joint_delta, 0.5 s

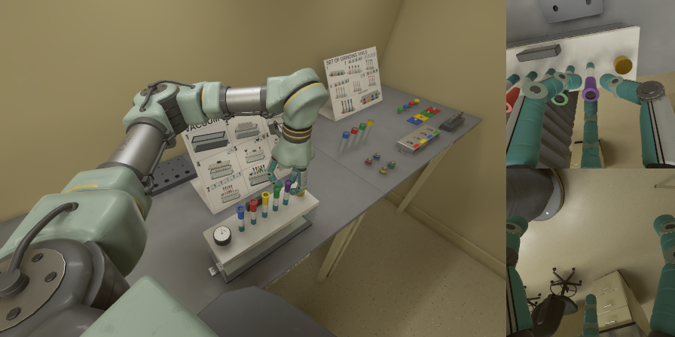R joints 163 66 -129 102 -122 151 -128, 333 -431 441, 0 0 -100, 14 -99 0, 142, tips 0 -84 145, 73 42 146, -72 42 146. L joints 87 43 -79 110 -132 124 25, 467 203 195, 1 1 -100, 100 2 1, 26, tips 0 21 146, 18 -10 146, -18 -10 146. Torso joints 420. Base. Head 35 42. Camera 93 47 612, 60 43 -68, 58 -82 0

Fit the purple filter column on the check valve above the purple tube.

R500500500499500500500500t500500500i500500500m500499500 L597446498440540563471524t500512500i510494500m489494500 B500500500 E500500
